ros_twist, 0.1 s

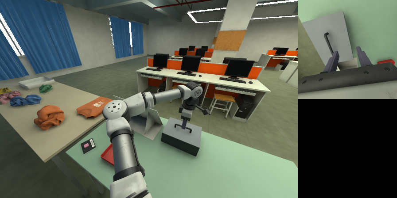R 723 -125 243, 1 0 -100, -94 33 -1, 50. Base. Camera 259 15 670, 85 14 -51, 16 -99 0

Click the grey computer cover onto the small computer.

finished: true
